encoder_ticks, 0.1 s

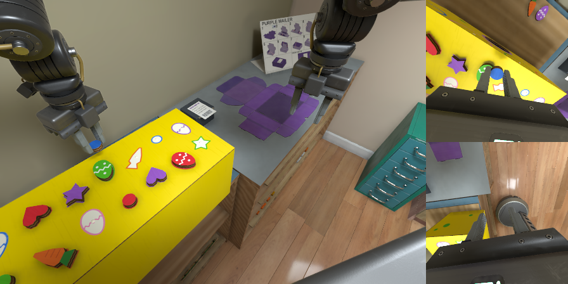R joints 142 48 -130 120 -75 29 28, 436 -364 350, 0 0 -100, -81 -59 0, 50. L joints 125 14 -120 99 -66 29 38, 532 139 314, 2 3 -100, 72 -69 -1, 27. Torso joints 758. Base. Head -18 47. Camera 126 -24 674, 65 -21 -73, -31 -95 0
3660,2591,566,3413,1192,2373,2366,50,3465,2202,678,3170,1302,2376,2484,27,758,0,0,2048,1842,2581

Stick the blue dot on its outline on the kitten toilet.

3660,2591,566,3413,1193,2373,2366,50,3456,2089,666,3062,1345,2426,2318,23,758,0,0,2048,1842,2581
